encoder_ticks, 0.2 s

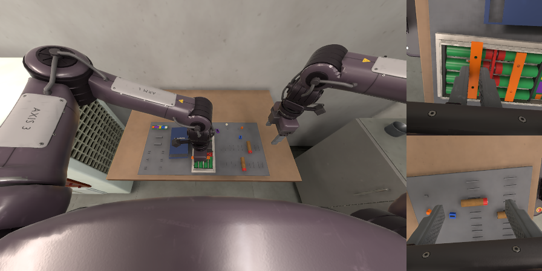R joints 120 60 -122 116 -78 10 53, 426 -282 156, 0 0 -100, -100 1 0, 80. L joints 96 13 -113 110 -68 -1 95, 363 9 56, 0 0 -100, 100 0 0, 13. Torso joints 804. Base. Head 0 58. Camera 125 -3 620, 53 0 -85, 0 -100 0
3408,2730,655,3368,1160,2160,2656,80,3143,2196,764,3294,1275,2031,3128,13,804,0,0,2048,2047,2708

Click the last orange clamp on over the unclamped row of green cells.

3402,2726,649,3366,1169,2154,2658,80,3116,2171,767,3278,1276,2012,3137,9,810,0,0,2048,2047,2708
